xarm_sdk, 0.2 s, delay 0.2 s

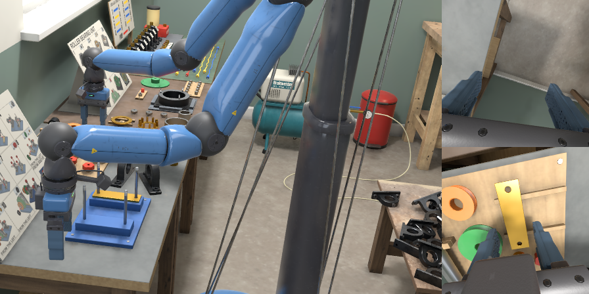R 550 -407 58, 0 0 -100, -99 17 0, 51. L 531 398 130, 0 0 -100, 0 100 0, 94. Base. Camera 354 1441 832, -12 -90 -41, -99 9 9
right.set_servo_cartesian([549.8, -406.7, 58.1, 179.9, -0.1, -99.8])
right.set_gripper_position(465)
left.set_servo_cartesian([530.9, 397.8, 130.1, 180.0, 0.0, -180.0])
left.set_gripper_position(850)
base.move(0.0, 0.0, 0.0)

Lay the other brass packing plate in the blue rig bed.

right.set_servo_cartesian([550.2, -406.3, 24.7, 180.0, -0.1, -99.7])
left.set_servo_cartesian([530.8, 397.7, 130.0, 180.0, 0.0, -180.0])
base.move(-0.2, -0.1, 0.0)
